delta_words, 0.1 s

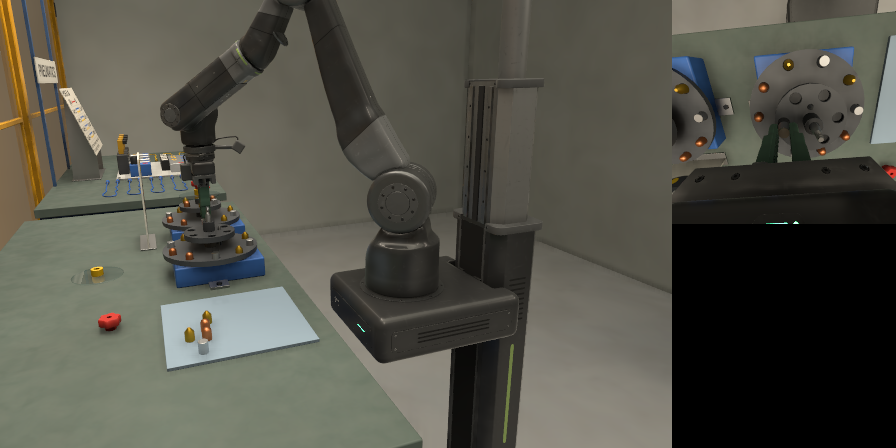R -305 288 1141, 0 100 0, 35 0 -94, 14. Base. Camera 417, -1 27 96, 100 2 0

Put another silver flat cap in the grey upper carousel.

R down 12 tipaway 0 close 7
